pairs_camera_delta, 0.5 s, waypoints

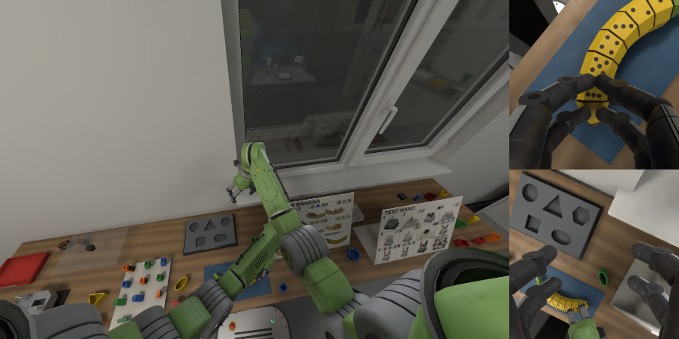R -60 105 749, -23 61 76, 80 -33 50, 69, tips 18 -42 147, 18 43 147, -18 42 146, -18 -43 146. L 3 453 752, -31 84 43, -73 -51 46, 0, tips 19 7 147, 18 -6 147, -18 -10 146, -18 10 146. Base. Camera 923, 0 -69 -73

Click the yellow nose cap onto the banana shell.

R: position x=+0 y=+0 z=+0 rotation rx=+0.0 ry=+0.0 rz=+0.0 grip=+1 thumb thumb_x=+0 thumb_y=+0 thumb_z=+0 index index_x=+0 index_y=+1 index_z=+0 middle middle_x=+0 middle_y=+0 middle_z=+0 ring ring_x=+0 ring_y=+0 ring_z=+0 | L: position x=+1 y=+11 z=+12 rotation rx=+0.0 ry=+0.1 rz=-0.1 thumb thumb_x=+0 thumb_y=-5 thumb_z=-1 index index_x=+0 index_y=+6 index_z=-2 middle middle_x=+0 middle_y=+6 middle_z=-1 ring ring_x=+0 ring_y=-5 ring_z=-1 | base forward=+0 left=+0 turn_left=+0.0
